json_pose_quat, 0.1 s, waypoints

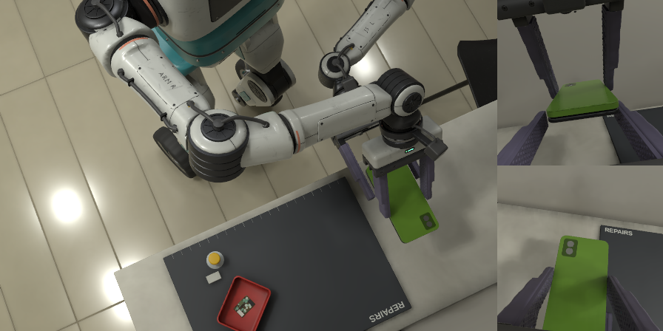R 600 -37 146, 52 -18 -84, -32 -95 0, 75. L 561 -17 111, 95 -32 -1, -32 -95 0, 94. Camera 553 -395 1218, -18 17 -97, 68 73 0
{"right": {"position": [0.600, -0.037, 0.146], "rotation": [0.048, 0.945, -0.157, 0.282], "gripper": 0.075}, "left": {"position": [0.561, -0.017, 0.111], "rotation": [0.113, 0.700, -0.116, 0.696], "gripper": 0.094}}

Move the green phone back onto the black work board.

{"right": {"position": [0.593, -0.065, 0.160], "rotation": [0.045, 0.945, -0.158, 0.284], "gripper": 0.060}, "left": {"position": [0.542, 0.009, 0.111], "rotation": [0.115, 0.698, -0.114, 0.698]}}
